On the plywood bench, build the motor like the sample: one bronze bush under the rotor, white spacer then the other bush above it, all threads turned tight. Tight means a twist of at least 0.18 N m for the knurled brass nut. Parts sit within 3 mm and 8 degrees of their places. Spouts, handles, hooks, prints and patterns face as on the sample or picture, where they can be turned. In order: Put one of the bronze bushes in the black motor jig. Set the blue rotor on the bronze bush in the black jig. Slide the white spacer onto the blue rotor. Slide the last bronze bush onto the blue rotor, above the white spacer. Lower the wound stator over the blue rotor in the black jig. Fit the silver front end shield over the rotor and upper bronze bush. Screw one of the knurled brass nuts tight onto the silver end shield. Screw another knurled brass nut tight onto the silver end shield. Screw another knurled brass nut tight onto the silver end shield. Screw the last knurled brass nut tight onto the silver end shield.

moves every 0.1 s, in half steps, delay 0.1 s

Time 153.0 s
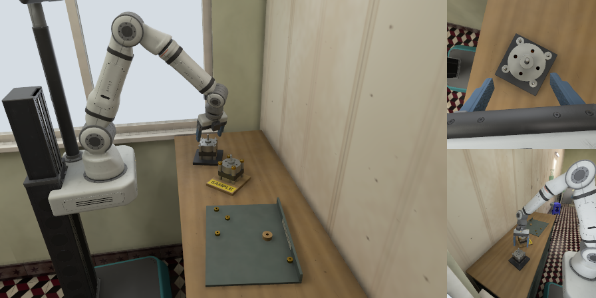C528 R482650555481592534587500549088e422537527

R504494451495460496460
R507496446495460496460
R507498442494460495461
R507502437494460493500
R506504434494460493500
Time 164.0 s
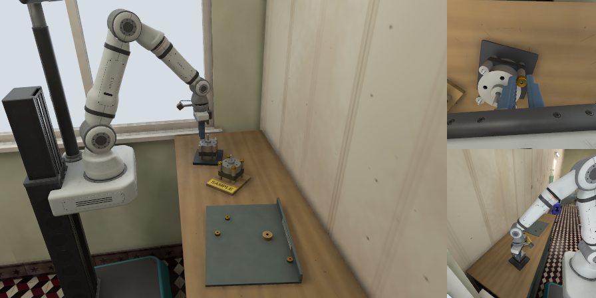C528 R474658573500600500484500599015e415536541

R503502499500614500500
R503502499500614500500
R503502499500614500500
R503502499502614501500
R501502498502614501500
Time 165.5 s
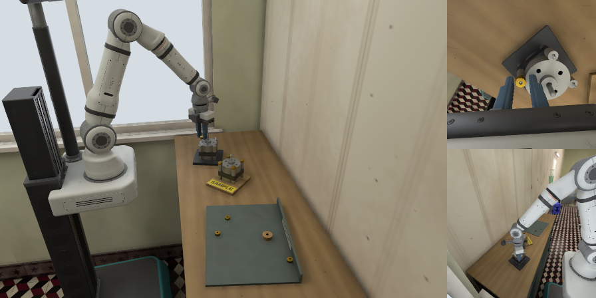C528 R475659573500600500581500441023e415536541

R500500500500382500500
R500500500500380500500
R500498500500378500500
R500498500501378498500
R500500500501378498500
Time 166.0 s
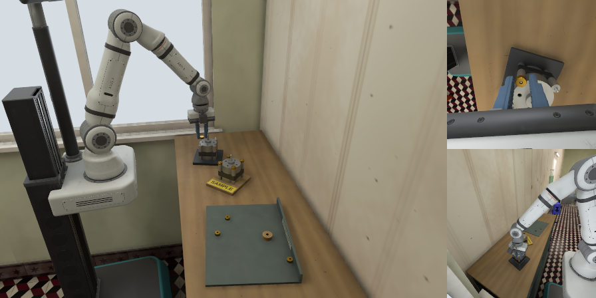C528 R474658573500600500592500538023e416536541

R498500499500378500500
R498500499498378499500
R500500500498378499500
R500500500501378498500
R500500500500378500500
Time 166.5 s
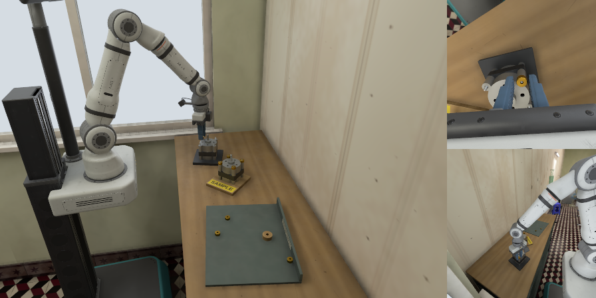C528 R474659573500600500513500599023e415536541

R501500498500380500500
R500500500498380499500
R500500500501378498500
R500500500501378498500
R500498500500378500500
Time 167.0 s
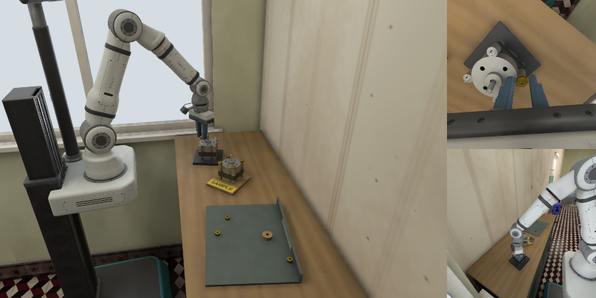C528 R474659573500600500421500561023e416536541

R500500500498378499500
R500500500498378499500
R500500500501378498500
R500498500501378498500
R500500500500380500500
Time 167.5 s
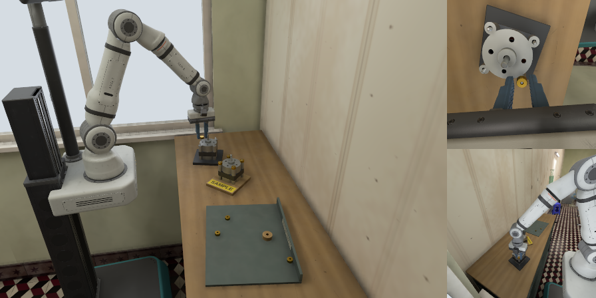C528 R475659573500600500408500462023e416536541

R500500500498380499500
R500500500500378500500
R500498500501378498500
R498498499501386498500
R500500500500424500500
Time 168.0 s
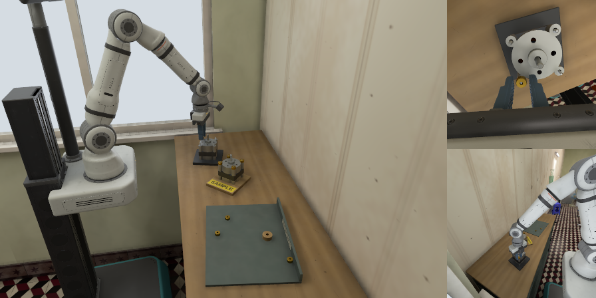C528 R475658573500600500486500401023e416536541

R500500500500468500500
hold
hold
R498500499500524500490
R500500500500550500500
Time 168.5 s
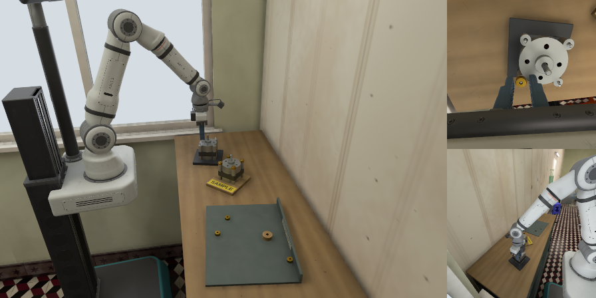C528 R474658573500600500509500400023e415536541

R500500500500580500500
R499500502500600500500
R498500499499610502500
R498500499501612503500
R500500500502614501496
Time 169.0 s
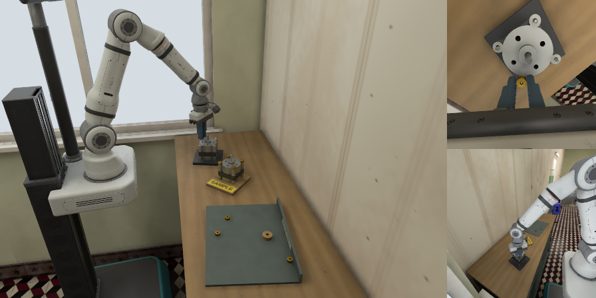C528 R474659573500600500437500422016e415536541

R500500500500614500500
R500500500500612500500
R500500500500612500500
R500500500502614501500
R500500500501614503500
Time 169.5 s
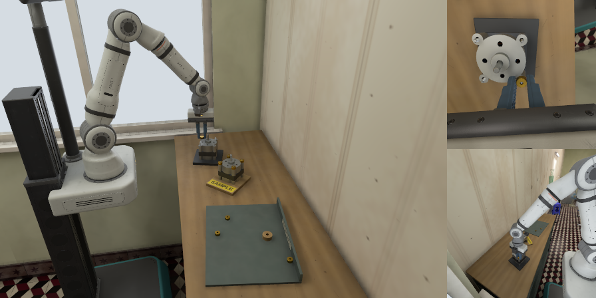C528 R474659573500600500400500508016e415536541

R500500500501614503500
R500500500499612502500
R500500500500612500500
R502500501500614500500
R502500501500614500500
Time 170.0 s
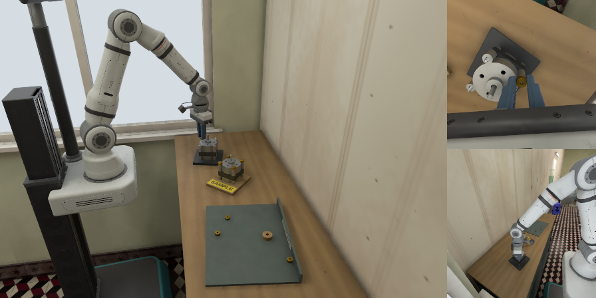C528 R474659573500600500451500587016e415536541

R502500501500614500500
R502500501502612501500
R503498499502612501500
R503498499500614500500
R501498498500614500500
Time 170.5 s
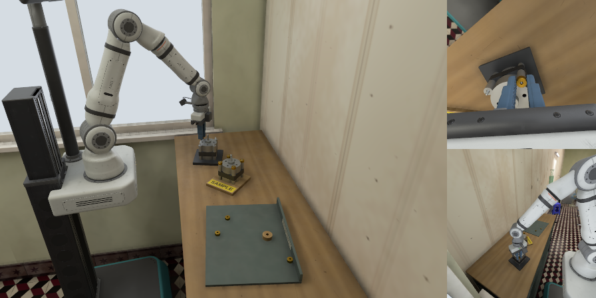C528 R474659573500600500535500594016e415536541

R501498498500612500500
R501498498500612500500
R501498498500614500500
R501498498500614500500
R501498498500614500500
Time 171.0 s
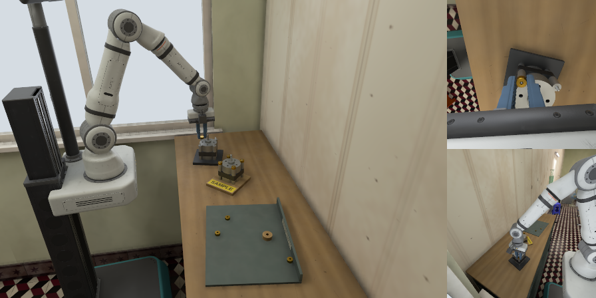C528 R474659573500600500599500513016e415536541

R501498498499612502500
R501498498499612502500
R501498498500602500510
R501498498500548500507
R499498497500482500500
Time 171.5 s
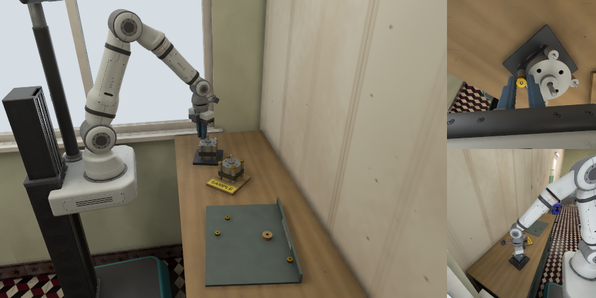C528 R474659573500600500575500434016e416536541

R498500499500424500500
R499500502501394498500
R500500500501380498500
R500500500500378500500
R500500500498378499500
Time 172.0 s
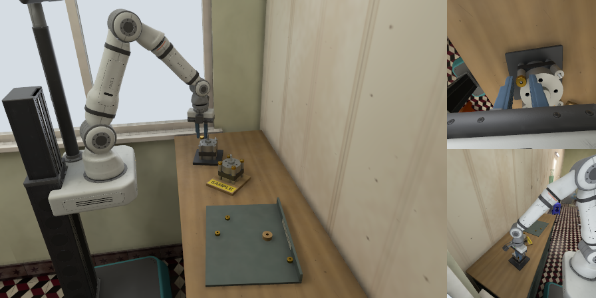C528 R474659573500600500600500496023e415536541

R500500500498378499500
R500500500500378500500
R498500499500380500500
R500500500500380500500
R500498500501378498500
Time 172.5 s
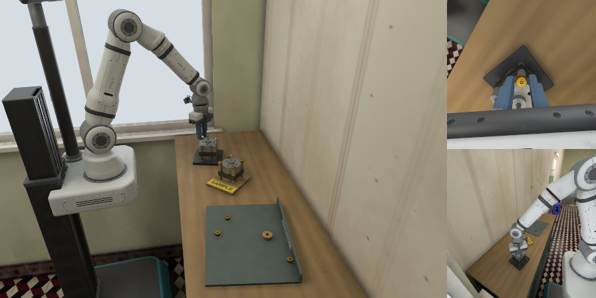C528 R474659573500600500554500584023e416536541

R500498500501378498500
R500500500500378500500
R500500500498378499500
R500500500498378499500
R500500500501378498500
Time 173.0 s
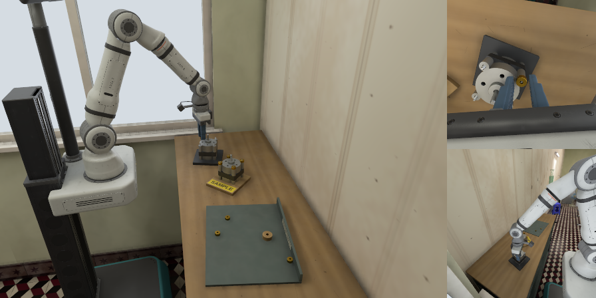C528 R474659573500600500454500589023e416536541

R498500499500378500500
R500500500500380500500
R500498500498380499500
R500498500501378498500
R500500500501378498500
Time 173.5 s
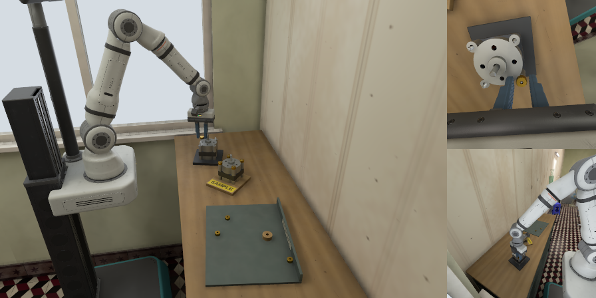C528 R474659573500600500401500515023e416536541

R500500500500378500500
R500500500498378499500
R500500500499378497500
R500500500501378498500
R500500500500378500500
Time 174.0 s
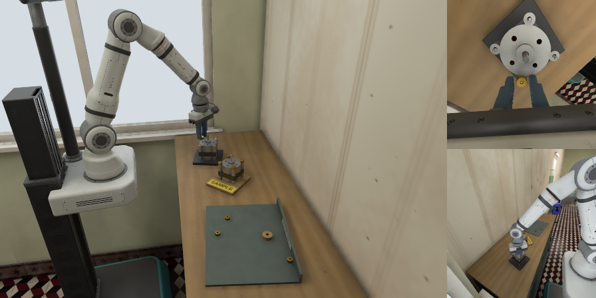C528 R474659573500600500446500416023e415536541

R500500500500386500500
R500500500500426500500
R498498499500468500500
hold
R500500500
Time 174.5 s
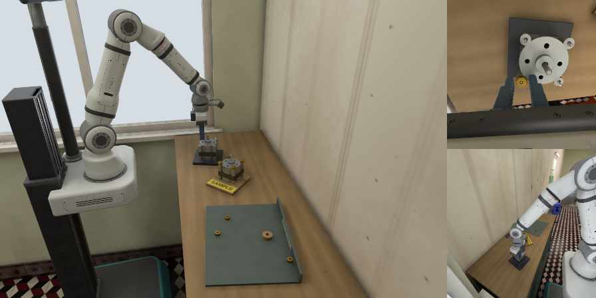C528 R474659573500600500508500400023e416536541

hold
R500500500500514500490
R500500500500536500500
R500500500500564500500
R500500500500590500500
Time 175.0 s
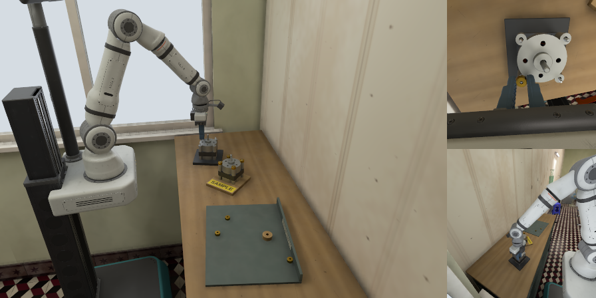C528 R474659573500600500498500400017e416536541

R500500500500606500500
R500500500500612500496
R500500500500612500500
R500500500502612501500
R500500500502614501500
